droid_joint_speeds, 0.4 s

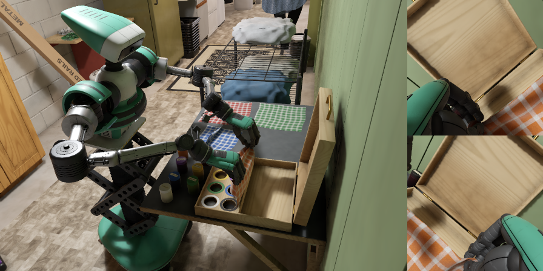R joints 96 71 -93 109 -129 39 -132, 607 -260 147, 30 9 -95, 94 15 31, 0, tips 15 37 126, 21 50 126, 4 50 127, -13 47 122, -27 49 109. L joints 84 17 -79 91 27 -70 67, 616 -71 144, 30 -8 -95, -93 18 -31, 1, tips 14 -41 122, 21 -57 125, 5 -58 125, -12 -53 122, -27 -55 109. Torso joints 218. Base. Camera 777 -1036 837, -28 79 -55, 96 28 -8

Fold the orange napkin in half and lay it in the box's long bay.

[-0.04, -0.21, 0.00, -0.32, 0.06, -0.09, -0.10, 1.00, 0.000, 0.000, 0.000, 0.000, 0.000, 0.000, 0.000, 0.000, 0.000, 0.000, 0.000, 0.000, 0.000, 0.000, 0.000, 0.00, -0.10, -0.01, -0.33, 0.02, 0.21, -0.10, 1.00, 0.000, 0.000, 0.000, 0.000, 0.000, 0.000, 0.000, 0.000, 0.000, 0.000, 0.000, 0.000, 0.000, 0.000, 0.000, -0.003, 0.000, 0.000, 0.000]
